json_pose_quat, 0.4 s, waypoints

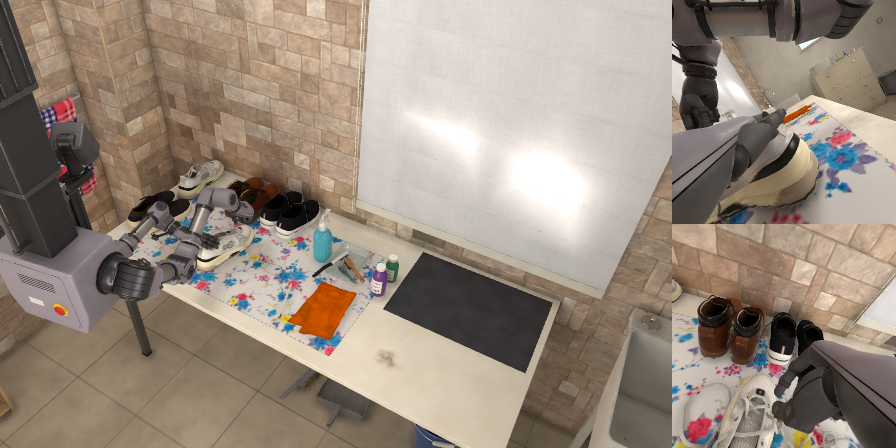R 697 -176 897, 3 28 -96, 88 -45 -11, 0, tips 15 37 123, 21 56 124, 5 43 74, -11 41 65, -27 38 59. L 550 -61 788, -12 -48 -87, -2 88 -48, 33, tips 57 -103 74, 31 -149 90, 5 -153 102, -20 -145 97, -44 -123 85. Base. Camera -801 -1124 2333, 73 25 -64, 35 -94 2
{"right": {"position": [0.697, -0.176, 0.897], "rotation": [0.114, -0.848, -0.510, -0.084], "gripper": 0.000, "thumb": [0.015, 0.037, 0.123], "index": [0.021, 0.056, 0.124], "middle": [0.005, 0.043, 0.074], "ring": [-0.011, 0.041, 0.065], "little": [-0.027, 0.038, 0.059]}, "left": {"position": [0.550, -0.061, 0.788], "rotation": [0.063, -0.004, -0.967, 0.248], "gripper": 0.033, "thumb": [0.057, -0.103, 0.074], "index": [0.031, -0.149, 0.090], "middle": [0.005, -0.153, 0.102], "ring": [-0.020, -0.145, 0.097], "little": [-0.044, -0.123, 0.085]}, "base": [0.000, 0.000, 0.000]}

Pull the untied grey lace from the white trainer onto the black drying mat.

{"right": {"position": [0.685, -0.155, 0.853], "rotation": [0.148, -0.864, -0.478, -0.054], "gripper": 0.003, "thumb": [0.015, 0.033, 0.124], "index": [0.021, 0.059, 0.125], "middle": [0.005, 0.044, 0.074], "ring": [-0.011, 0.040, 0.066], "little": [-0.027, 0.038, 0.060]}, "left": {"position": [0.545, -0.056, 0.773], "rotation": [0.086, 0.009, -0.971, 0.224], "gripper": 0.030, "thumb": [0.052, -0.105, 0.074], "index": [0.026, -0.147, 0.088], "middle": [0.005, -0.153, 0.103], "ring": [-0.014, -0.135, 0.108], "little": [-0.042, -0.117, 0.091]}}
